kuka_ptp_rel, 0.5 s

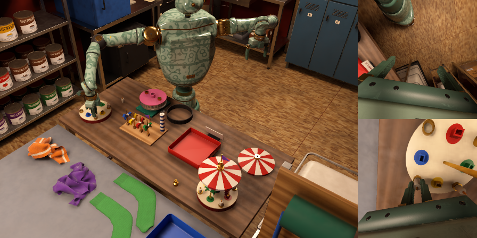R joints 46 95 -75 81 119 -68 -64, 279 -657 67, -1 -1 -100, -91 41 0, 17. L joints 119 79 -90 125 161 -137 101, 327 357 342, 0 0 -100, 0 100 0, 110. Torso joints 398. Base. Camera 1900 -580 1352, -73 21 -65, 27 96 1

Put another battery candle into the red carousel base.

R: PTP_REL {A1 -0.83, A2 -1.27, A3 -0.82, A4 -1.22, A5 -0.45, A6 2.00, A7 -0.96}
R: GRIP(0.2)
